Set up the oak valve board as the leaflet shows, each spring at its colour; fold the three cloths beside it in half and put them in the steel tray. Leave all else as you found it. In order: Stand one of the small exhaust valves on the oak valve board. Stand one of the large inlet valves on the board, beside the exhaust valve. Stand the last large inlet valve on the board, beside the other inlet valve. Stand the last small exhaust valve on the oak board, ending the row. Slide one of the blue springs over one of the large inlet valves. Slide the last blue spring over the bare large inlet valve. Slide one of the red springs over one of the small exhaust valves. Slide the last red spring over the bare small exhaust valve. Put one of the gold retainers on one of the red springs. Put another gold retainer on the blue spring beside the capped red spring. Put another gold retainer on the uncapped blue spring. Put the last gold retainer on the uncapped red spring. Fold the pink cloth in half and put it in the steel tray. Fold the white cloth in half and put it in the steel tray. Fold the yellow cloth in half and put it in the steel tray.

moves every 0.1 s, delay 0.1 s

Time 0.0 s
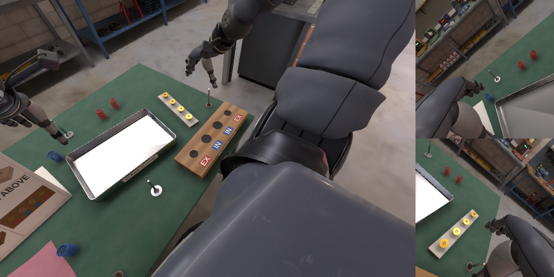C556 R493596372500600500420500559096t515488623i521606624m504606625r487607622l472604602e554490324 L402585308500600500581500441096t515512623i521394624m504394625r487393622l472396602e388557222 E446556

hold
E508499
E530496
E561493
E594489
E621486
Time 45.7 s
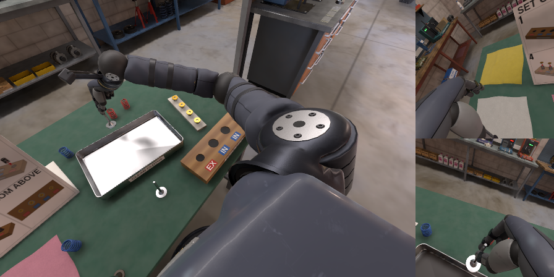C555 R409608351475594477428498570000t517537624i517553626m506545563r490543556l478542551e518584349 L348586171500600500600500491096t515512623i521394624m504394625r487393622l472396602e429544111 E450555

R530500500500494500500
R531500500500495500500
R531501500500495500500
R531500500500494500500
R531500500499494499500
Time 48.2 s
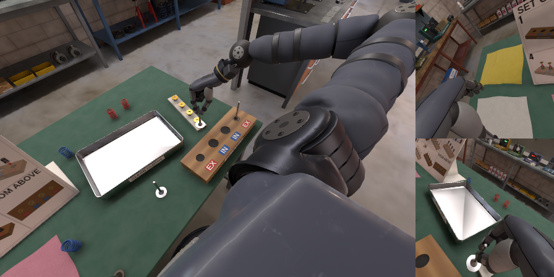C555 R495610350489595469403495523000t517537624i517553626m506545563r490543556l478542551e591538329 L348586171500600500600500491096t515512623i521394624m504394625r487393622l472396602e429544111 E450555

R530500500500494500500e511491485
R531500500500494500500
R531500500500494500500
R530502500500494500500
R527504500500495500500
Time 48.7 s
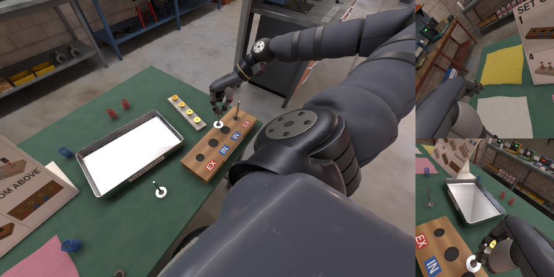C555 R513610350492595469401495511000t517537624i517553626m506545563r490543556l478542551e596533321 L348585171500600500600500491096t515512623i521394624m504394625r487393622l472396602e429544111 E450555

R518509500500497499500
R509513500500498499500
R503513500
R500510500
R500505500
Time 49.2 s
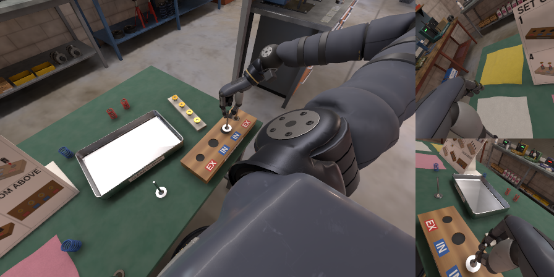C555 R517616350493595469400495508000t517537624i517553626m506545563r490543556l478542551e597534321 L348585171500600500600500491096t515512623i521394624m504394625r487393622l472396602e429544111 E450555

hold
hold
hold
R499500500
R499501500500500501500
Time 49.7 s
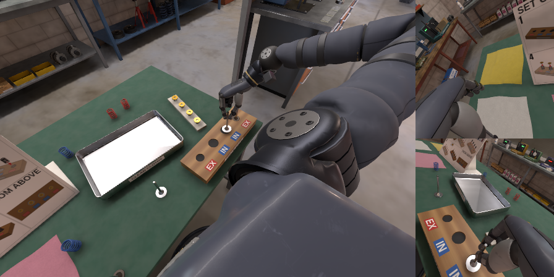C555 R517616350493595469400495509000t517537624i517553626m506545563r490543556l478542551e597535321 L348585171500600500600500491096t515512623i521394624m504394625r487393622l472396602e429544111 E450555

R500502500501500503500
R500502500501500503500
R500501500501500503500
R500502500
R500502500
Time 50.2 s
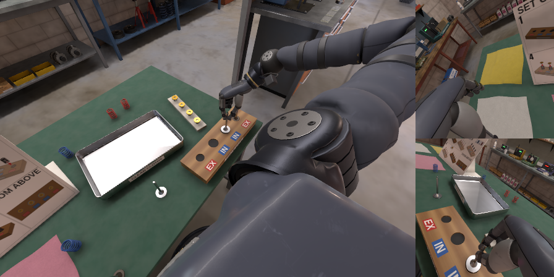C555 R516617350489595470401491508000t517537624i517553626m506545563r490543556l478542551e597536321 L348585171500600500600500491096t515512623i521394624m504394625r487393622l472396602e429544111 E450555

R500503500
R500504500
R500504500
hold
hold
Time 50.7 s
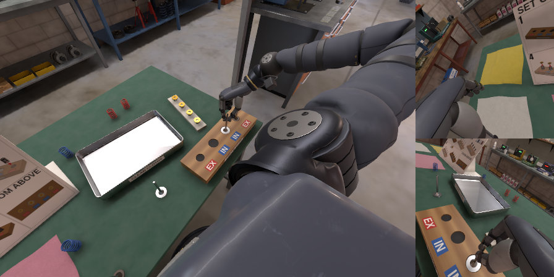C555 R517619350489595470401491508000t517536624i518554626m506545563r490543556l478542551e597536321 L348585171500600500600500491096t515512623i521394624m504394625r487393622l472396602e429544111 E450555

Rt501507498i501493498
R500501500t500502499i500498499
Rt500499500i500501500
Rt500498500i500502500
Rt500497500i500503500
Rt500496500i500504500
Rt499490500i498512499m500499505r500500503l500498504
Rt499493500m500497505r500499503l500499503
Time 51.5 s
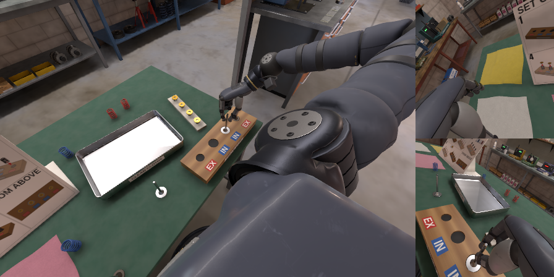C555 R517619350489595470401491508006t516531624i517559626m506544564r490543556l478541551e597536321 L348585171500600500600500491096t515512623i521394624m504394625r487393622l472396602e429544111 E450555

Rm500499507r500498507l501498506
Ri499503500m500500503r500499503
Rm500500503l500500503
Rm500500502r500500502l500500502
Rm500500502
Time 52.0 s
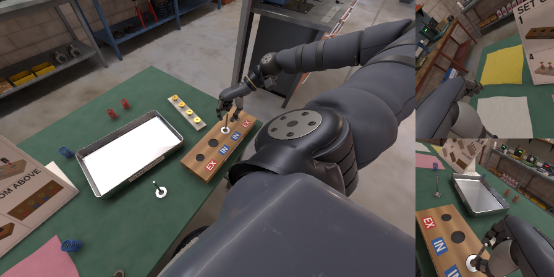C555 R517619350489595470401491508014t516526624i515568625m507543572r490541563l478539558e597536321 L348585171500600500600500491096t515512623i521394624m504394625r487393622l472396602e429544111 E450555

Rm500500502l501499502
Rm500500502r500500502
R500499500r500500502
R500495500m500501502e500495500 L500496500e500495500
R500489500r500500501e500488500 L500488500e500488500
R500482500e500482500 L500481500e500482500
R500476500e501479498 L500476500e500480500
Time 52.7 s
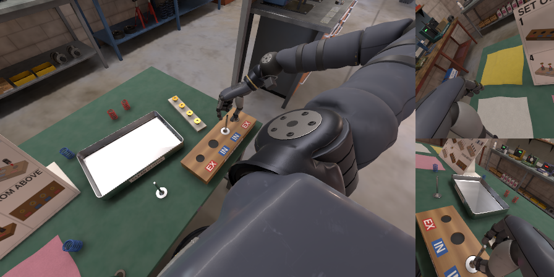C555 R517619350489595470401491508014t516526624i515568625m507543574r490541565l479539559e597535321 L348585171500600500600500491096t515512623i521394624m504394625r487393622l472396602e429543111 E450555

R500477500e501480498 L500477500e499481500
R500481499e500481500 L500481500e500482500
R500482500e500481500 L500482500e500481500
R500482500e500482500 L500482500e500482500
R500482500e500482500 L500482500e500483500
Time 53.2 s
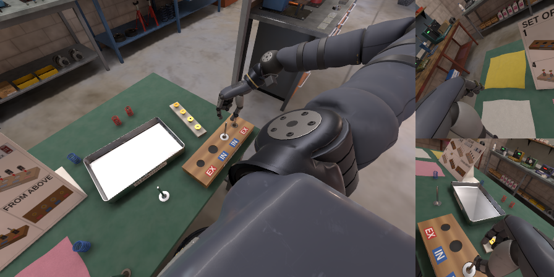C555 R516617350489595470401491508014t516526624i515568625m507543574r490541565l479539559e597535321 L348584171500600500600500491096t515512623i521394624m504394625r487393622l472396602e429543111 E450555

R500482500e500482500 L500482500e500482500
R500482500e500482500 L500482500e500482500
R500484500e500483500 L500484500e500482500
R500489500e499485502 L500489500e501483499
hold
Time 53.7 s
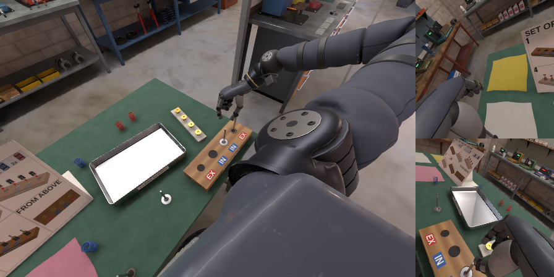C555 R516618350489595470401491508014t516526624i515568625m507543574r490541565l479539559e597536321 L348585171500600500600500491096t515512623i521394624m504394625r487393622l472396602e429544111 E450555

hold
hold
hold
hold
R495501496501499500500i500499500
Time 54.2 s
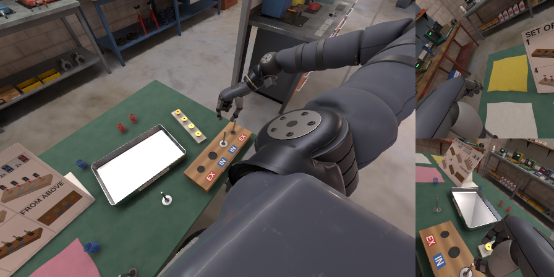C555 R516619350489595470401491508014t516526624i515568625m507543574r490541565l479539559e597536321 L348585171500600500600500491096t515512623i521394624m504394625r487393622l472396602e429544111 E450555

R489503492502497500500t500505499i501495499m500500498r500500499l500500499
R483505487503496499500t500501500i500499500m499500500r500500501l500501500 L500500500
R478506483503495499500t500505499i500495499m500500499r500500499l500500499
R474506480504493499500t499499501i499502501m500500501r500500501l500500501
R472507478505493498500t500501500i500498500
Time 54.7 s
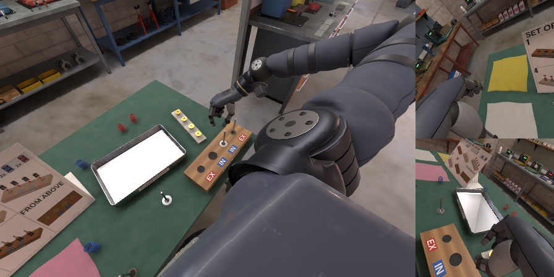C555 R507622343493596475400492499009t515530623i515564625m507543573r490541565l478539559e594538326 L348585171500600500600500491096t515512623i521394624m504394625r487393622l472396602e429544111 E450555

R470507477505493498500t500498501i500502501
R470508477505492499500i500501500
R471508477505492499500
R471508478505493498500t500499500
R471508478505493498500
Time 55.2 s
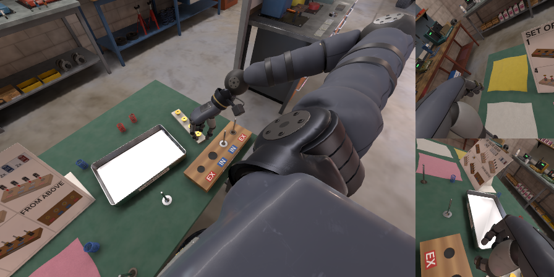C555 R489627330500599484401497483012t515528624i515566625m507543574r490541566l478539560e586547336 L348585171500600500600500491096t515512623i521394624m504394625r487393622l472396602e429544111 E450555

R471507477505493499500
R472507476505493499500
R474507474504494499500
R478506472504495500500
R481506469503496501500
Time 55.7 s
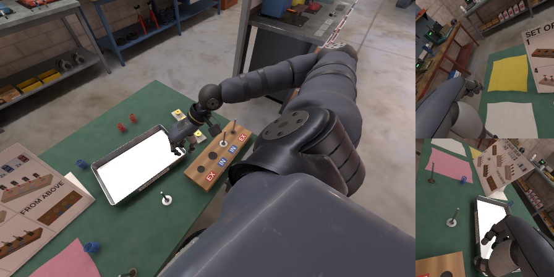C555 R476630317503600491404500472012t515527624i515566625m507543574r490541566l478539560e574565343 L348585171500600500600500491096t515512623i521394624m504394625r487393622l472396602e429544111 E450555

R482506468503497501500
R482506468503497501500e474526506
R481505468503497502500
R481505468503496502500
R482506468503496501500
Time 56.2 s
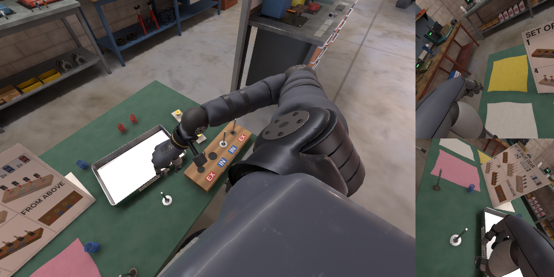C555 R466634300501600497406500466013t515527624i515566625m507543574r490541566l478539560e559581346 L348586171500600500600500491096t515512623i521394624m504394625r487393622l472396602e429544111 E450555

R483507469503497501500
R487515477
R492523486501498500500
R497526494
R500525498
